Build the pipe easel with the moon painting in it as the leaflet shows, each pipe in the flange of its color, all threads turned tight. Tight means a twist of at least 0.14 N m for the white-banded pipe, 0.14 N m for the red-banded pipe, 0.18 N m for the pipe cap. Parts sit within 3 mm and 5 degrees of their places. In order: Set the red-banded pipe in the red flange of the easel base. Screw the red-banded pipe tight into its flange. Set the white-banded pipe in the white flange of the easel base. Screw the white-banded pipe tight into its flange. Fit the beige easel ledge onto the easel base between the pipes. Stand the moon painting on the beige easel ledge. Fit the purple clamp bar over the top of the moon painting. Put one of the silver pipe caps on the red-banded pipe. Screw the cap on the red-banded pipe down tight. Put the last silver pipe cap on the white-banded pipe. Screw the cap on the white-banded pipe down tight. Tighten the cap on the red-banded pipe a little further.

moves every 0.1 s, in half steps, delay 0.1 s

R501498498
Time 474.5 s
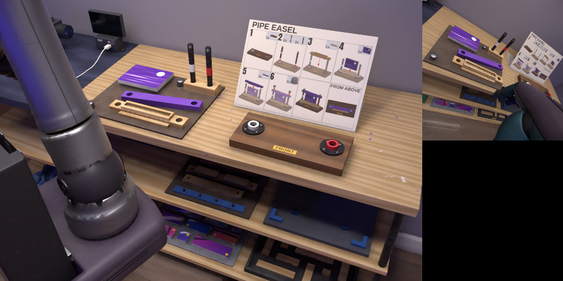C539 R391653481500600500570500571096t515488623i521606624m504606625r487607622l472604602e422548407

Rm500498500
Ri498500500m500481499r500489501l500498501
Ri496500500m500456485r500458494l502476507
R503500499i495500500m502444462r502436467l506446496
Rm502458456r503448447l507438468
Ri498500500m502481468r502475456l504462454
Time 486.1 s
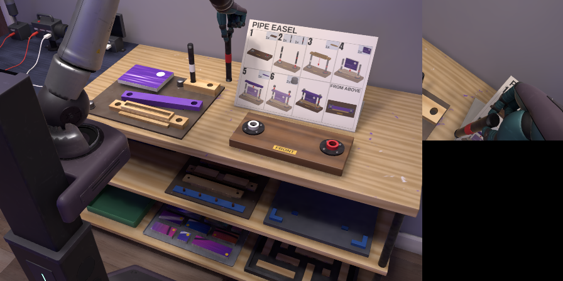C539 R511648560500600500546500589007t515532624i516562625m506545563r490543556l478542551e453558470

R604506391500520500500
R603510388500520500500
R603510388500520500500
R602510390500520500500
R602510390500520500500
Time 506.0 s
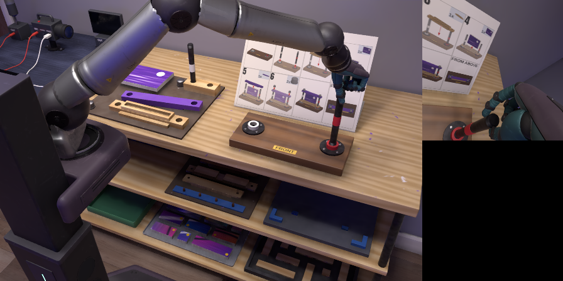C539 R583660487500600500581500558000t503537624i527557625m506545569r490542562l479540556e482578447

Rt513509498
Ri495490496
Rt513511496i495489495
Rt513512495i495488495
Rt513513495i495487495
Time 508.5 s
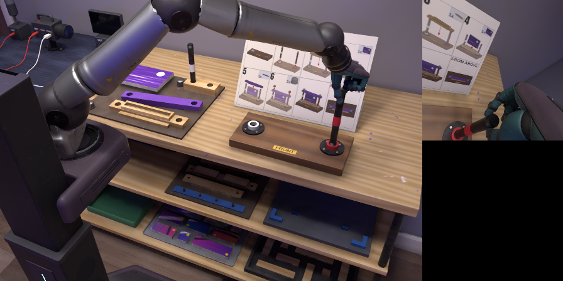C539 R583660487500600500581500558004t509533624i522560625m506545569r490542562l479540556e482578447

Rt511516494i497486495
hold
R496498499t504500499i498501500
Rt502497499i499504500
Rt501496500i499505500
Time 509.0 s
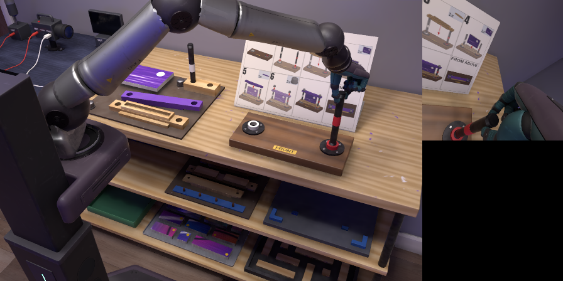C539 R583660487500600500581500558008t516530624i515563625m506545569r490542562l479540556e482578447

Rt497498500i502504500
Rt491500500i508501500
Rt486504500i513497500
Rt487507500i513493500
Rt494508500i507492500
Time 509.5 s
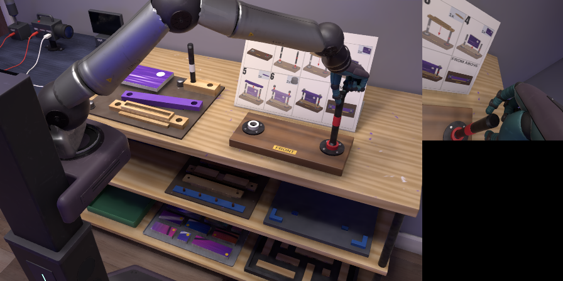C539 R583660487500600500581500558010t506530624i525565625m506545569r490542562l479540556e482578447

Rt503511499i499489498
Rt510514498i493486496
Rt511514497i493486495
Rt512509498i494490496
hold
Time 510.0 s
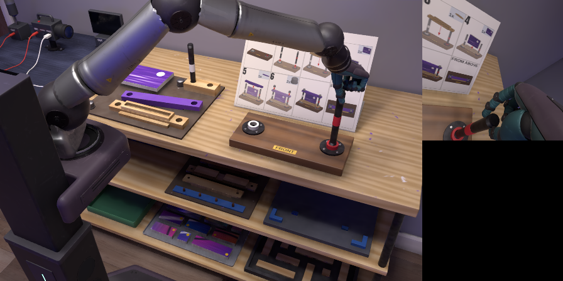C539 R583660487500600500581500558000t504538624i527557625m506545569r490542562l479540556e482578447

Rt513509497i494490495
Rt513511496i494489495
Ri494488494
Rt512514495i495487495
Ri496486494
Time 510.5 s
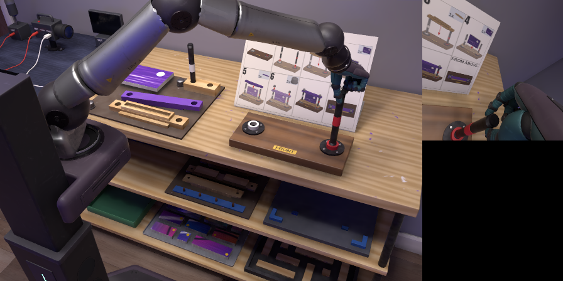C539 R583660487500600500581500558005t510533624i521561625m506545569r490542562l479540556e482578447

Rt510516494i498486495
hold
Rt503499499i498503500
Rt501496500i498505500
R496498501t499496500i500505500
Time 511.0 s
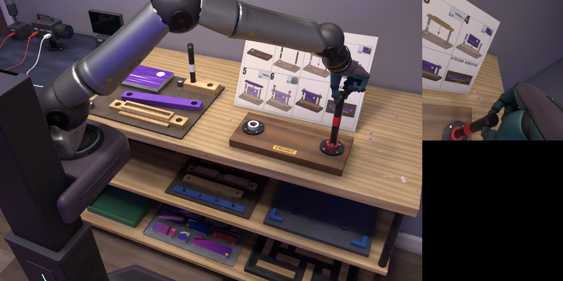C539 R583660487500600500581500558009t516531624i516564625m506545569r490542562l479540556e482578446

Rt494498500i506502500
Rt488502500i511498500
Rt486506500i513494500
Rt490508500i509493500
Rt499510499i502491498
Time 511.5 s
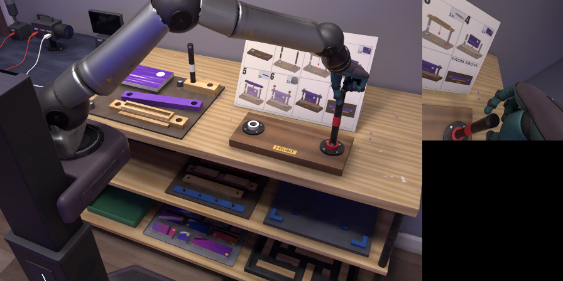C539 R583660487500600500581500558008t503531624i528563625m506545569r490542562l479540556e482578447

Rt508513498i495487496
Rt512514497i493485495
Rt513509499i494489497
Rt512508498
Rt513509497i494490495
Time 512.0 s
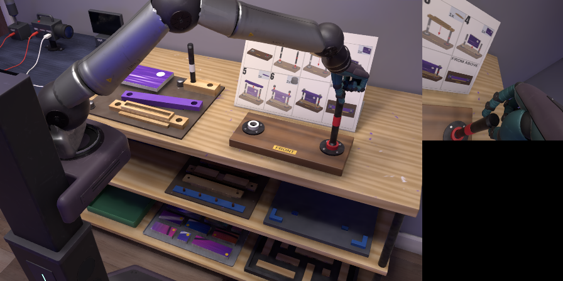C539 R583660487500600500581500558000t505537624i527558625m506545569r490542562l479540556e482578447

Ri494489494
Rt512512495i494488494
Rt512513495i494488495
Rt512515495
Ri497486495
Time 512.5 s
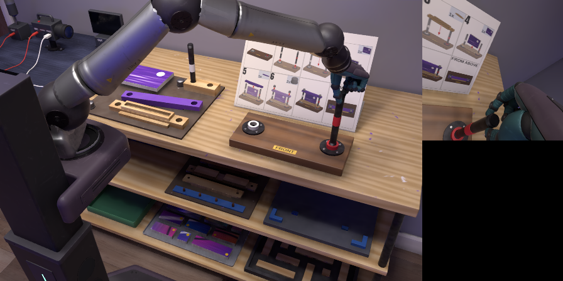C539 R583661487500600500581500558006t511532624i520561625m506545569r490542562l479540556e482578447

Rt509517494
Rt503500499i497501500
Rt502496499i498504500
Ri499505500
Rt496497500i503503500
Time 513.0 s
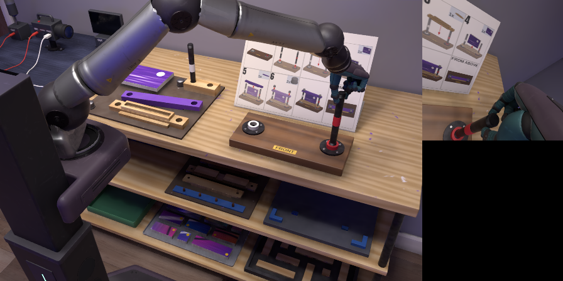C539 R583660487500600500581500558010t516529624i515565625m506545569r490542562l479540556e482578447

Rt490501500i509500500
Rt486505500i513496500
Rt487507500i512494500
Rt495508500i505492499
Rt504511499i497488497
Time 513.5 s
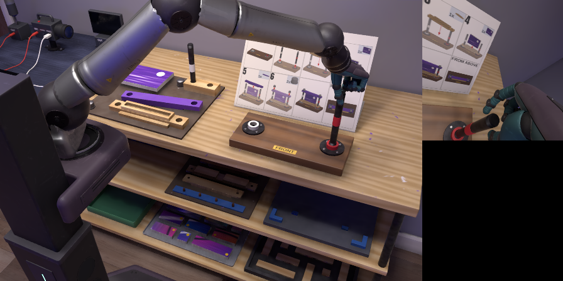C539 R583660487500600500581500558006t501533624i529562625m506545569r490542562l479540556e482578447

Rt511515498i493485496
Rt513509499i494489497
hold
Rt513509498i495490496
Rt512510497i494489495
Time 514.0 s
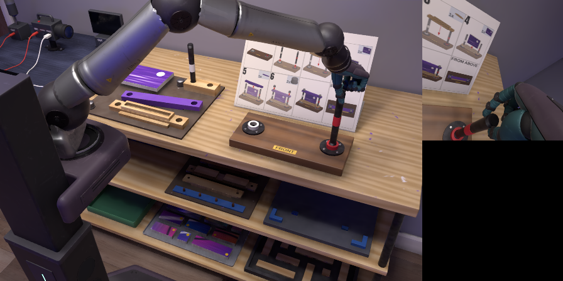C539 R583660487500600500581500558000t505536624i527558625m506545569r490542562l479540556e482578447

Rt513511495
Rt512513495i494488494
Rt512514494
Rt511515494i496486494
Ri498485495
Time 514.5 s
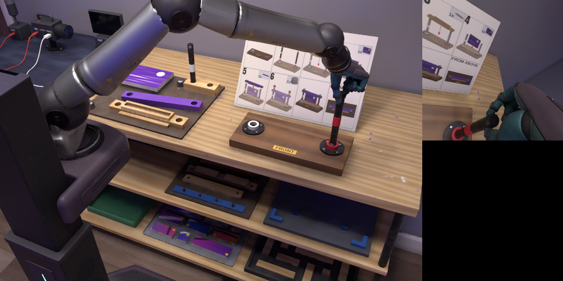C539 R583661487500600500581500558006t512532624i519562625m506545569r490542562l479540556e482578446

Rt504500500i497501500
Rt502498500i499503500
Rt501496500i499505500
Rt498497500i501503500
R498498499t493499500i507501500
